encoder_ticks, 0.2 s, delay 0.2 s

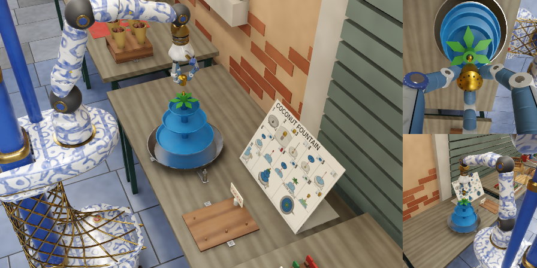R joints 32 13 28 96 -7 72 -156, 482 -62 1108, 1 -1 -100, -90 44 -1, 29, tips 0 -22 146, 19 11 146, -20 11 146. Torso joints 541. Base. Camera -23 -1359 2046, 31 69 -66, 91 -41 0
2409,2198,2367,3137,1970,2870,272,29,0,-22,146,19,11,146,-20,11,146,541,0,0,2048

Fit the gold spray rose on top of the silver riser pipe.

2411,2207,2363,3162,1967,2837,272,14,0,-6,138,-1,-2,135,1,-1,135,541,0,0,2048
